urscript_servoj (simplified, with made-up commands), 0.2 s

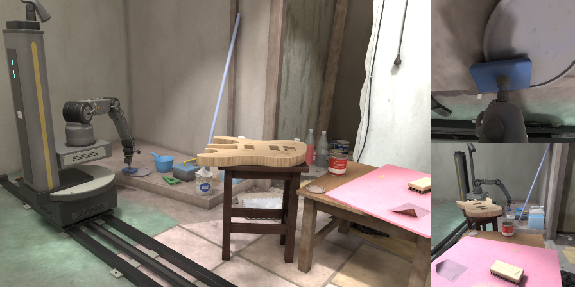R joints -29 86 -2 66 5 28 4, 529 242 98, 0 0 -100, 34 -94 0, 0. Torso joints 14. Base. Camera -834 -1737 962, 73 63 -27, 66 -75 2
servoj([-0.5021, 1.5088, -0.0393, 1.1436, 0.0808, 0.4951, 0.0781])
rq_move(255)
set_torso([0.014])
set_base([0.000, 0.000, 0.0000])

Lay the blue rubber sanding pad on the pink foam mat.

servoj([-0.5037, 1.4418, -0.0404, 1.2122, 0.0829, 0.4931, 0.0838])
